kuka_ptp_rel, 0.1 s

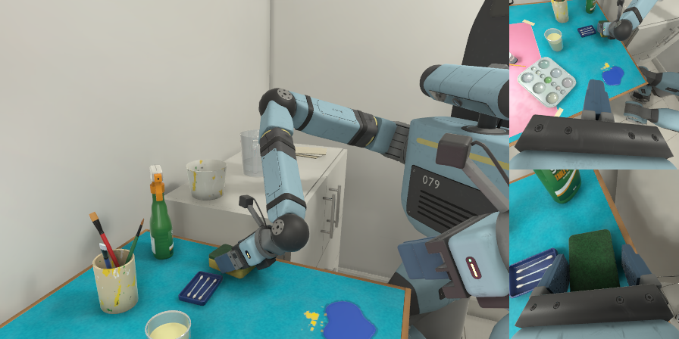R joints 109 9 -125 93 -111 98 137, 649 -122 30, 47 -67 -57, -82 -57 0, 79. L joints 59 49 -19 100 108 -88 150, 590 335 269, 22 -82 -53, -97 -26 0, 0. Torso joints 39. Camera 885 603 491, -35 -88 -31, -93 37 0

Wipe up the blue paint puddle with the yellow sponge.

R: PTP_REL {A1 -0.04, A2 0.04, A3 -0.03, A4 0.01, A5 -0.03, A6 -0.05, A7 0.00}
L: PTP_REL {A1 0.04, A2 -0.04, A3 -0.05, A4 -0.04, A5 -0.03, A6 -0.01, A7 0.00}
